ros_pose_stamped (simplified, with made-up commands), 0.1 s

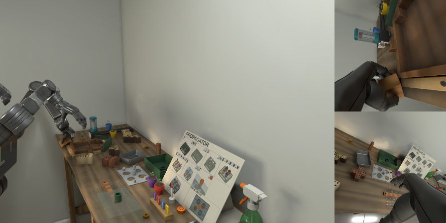R 436 21 284, 0 0 -100, 100 0 0, 96, tips 15 -12 123, 21 106 124, 4 106 125, -13 107 122, -28 104 102. L 265 472 47, -48 31 -82, -54 -84 0, 27, tips 15 -23 125, 24 -65 126, 6 -65 126, -10 -41 66, -21 -39 59. Base. Camera 803 -1408 713, 8 97 -25, 100 -8 -1
right_pose: {position: {x: 0.4363, y: 0.0212, z: 0.2837}, orientation: {x: -0.707, y: -0.707, z: 0.002, w: 0.000}}
right_gripper: {position: 0.0960}
right_thumb: {thumb_x: 0.0149, thumb_y: -0.0120, thumb_z: 0.1231}
right_index: {index_x: 0.0211, index_y: 0.1057, index_z: 0.1242}
right_middle: {middle_x: 0.0039, middle_y: 0.1063, middle_z: 0.1253}
right_ring: {ring_x: -0.0126, ring_y: 0.1067, ring_z: 0.1216}
right_little: {little_x: -0.0282, little_y: 0.1044, little_z: 0.1022}
left_pose: {position: {x: 0.2651, y: 0.4717, z: 0.0469}, orientation: {x: -0.914, y: 0.270, z: 0.290, w: 0.085}}
left_gripper: {position: 0.0274}
left_thumb: {thumb_x: 0.0149, thumb_y: -0.0226, thumb_z: 0.1248}
left_index: {index_x: 0.0242, index_y: -0.0653, index_z: 0.1260}
left_middle: {middle_x: 0.0062, middle_y: -0.0647, middle_z: 0.1258}
left_ring: {ring_x: -0.0097, ring_y: -0.0406, ring_z: 0.0659}
left_little: {little_x: -0.0215, little_y: -0.0394, little_z: 0.0593}
base: {forward: 0.0000, left: 0.0000, turn_left: 0.000}

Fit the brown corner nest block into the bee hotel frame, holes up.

right_pose: {position: {x: 0.4365, y: 0.0212, z: 0.2836}, orientation: {x: -0.707, y: -0.707, z: 0.002, w: 0.000}}
left_pose: {position: {x: 0.2650, y: 0.4717, z: 0.0470}, orientation: {x: -0.914, y: 0.270, z: 0.290, w: 0.085}}
left_gripper: {position: 0.0106}
left_thumb: {thumb_x: 0.0154, thumb_y: -0.0346, thumb_z: 0.1228}
left_index: {index_x: 0.0232, index_y: -0.0583, index_z: 0.1245}
left_middle: {middle_x: 0.0061, middle_y: -0.0614, middle_z: 0.1250}
left_ring: {ring_x: -0.0097, ring_y: -0.0406, ring_z: 0.0658}
left_little: {little_x: -0.0214, little_y: -0.0394, little_z: 0.0583}
